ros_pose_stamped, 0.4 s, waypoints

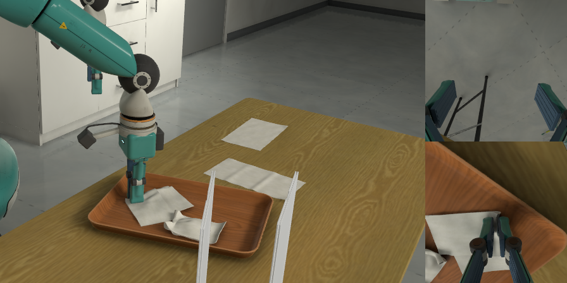R 443 -351 752, 0 0 -100, -12 99 0, 6. L 419 150 800, 0 0 -100, 0 100 0, 96. Camera 267 -1329 1280, 29 88 -38, 96 -28 7
right_pose: {position: {x: 0.4434, y: -0.3512, z: 0.7524}, orientation: {x: 0.061, y: -0.998, z: -0.002, w: 0.000}}
right_gripper: {position: 0.0061}
left_pose: {position: {x: 0.4195, y: 0.1501, z: 0.8001}, orientation: {x: 0.000, y: -1.000, z: 0.001, w: 0.000}}
left_gripper: {position: 0.0960}

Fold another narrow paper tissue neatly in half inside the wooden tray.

right_pose: {position: {x: 0.4441, y: -0.3553, z: 0.7531}, orientation: {x: 0.062, y: -0.998, z: -0.001, w: 0.000}}
right_gripper: {position: 0.0045}
left_pose: {position: {x: 0.4196, y: 0.1501, z: 0.8002}, orientation: {x: 0.000, y: -1.000, z: 0.000, w: 0.000}}
